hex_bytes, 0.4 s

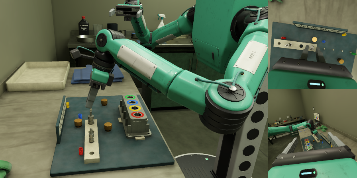R -40 62 1041, -16 13 -98, -99 -1 16, 110. L -135 318 684, -34 94 -5, -15 1 99, 27. Camera 424, 1 36 93, 100 -3 0

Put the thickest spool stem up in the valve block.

8008008008008008000007DE80C85F800800800C1C
